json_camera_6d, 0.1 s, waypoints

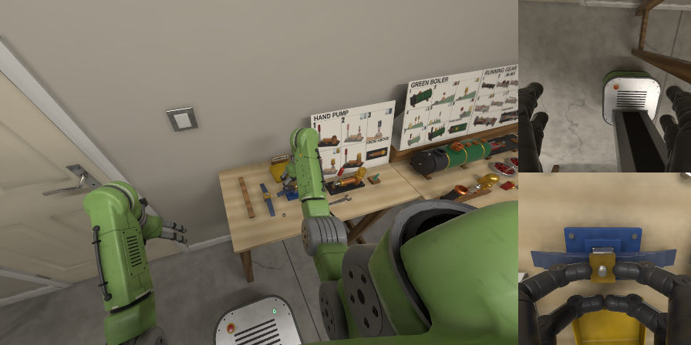R 152 51 816, 1 64 77, -95 25 -20, 18, tips 19 -19 131, 18 15 131, -18 7 129, -18 -8 129. L -321 225 601, 0 64 77, 95 -23 19, 126, tips 18 74 147, 18 -74 147, -18 -74 147, -18 74 147. Base. Camera 701, 0 -64 -77
{"right": {"position": [0.152, 0.051, 0.816], "rotation": [0.317, 0.728, -0.608, -0.948, 0.247, -0.199], "gripper": 0.018, "thumb": [0.019, -0.019, 0.131], "index": [0.018, 0.015, 0.131], "middle": [-0.018, 0.007, 0.129], "ring": [-0.018, -0.008, 0.129]}, "left": {"position": [-0.321, 0.225, 0.601], "rotation": [-0.297, -0.734, 0.610, 0.955, -0.229, 0.190], "gripper": 0.126, "thumb": [0.018, 0.074, 0.147], "index": [0.018, -0.074, 0.147], "middle": [-0.018, -0.074, 0.147], "ring": [-0.018, 0.074, 0.147]}, "base": [0.000, 0.000, 0.000]}

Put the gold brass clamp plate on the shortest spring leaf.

{"right": {"position": [0.152, 0.050, 0.813], "rotation": [0.318, 0.729, -0.606, -0.948, 0.247, -0.200], "gripper": 0.028, "thumb": [0.019, -0.025, 0.131], "index": [0.018, 0.022, 0.131], "middle": [-0.018, 0.019, 0.129], "ring": [-0.018, -0.019, 0.130]}, "left": {"position": [-0.321, 0.225, 0.601], "rotation": [-0.297, -0.735, 0.610, 0.955, -0.229, 0.190], "gripper": 0.126, "thumb": [0.018, 0.074, 0.147], "index": [0.018, -0.074, 0.147], "middle": [-0.018, -0.074, 0.147], "ring": [-0.018, 0.074, 0.147]}, "base": [0.001, 0.001, -0.001]}
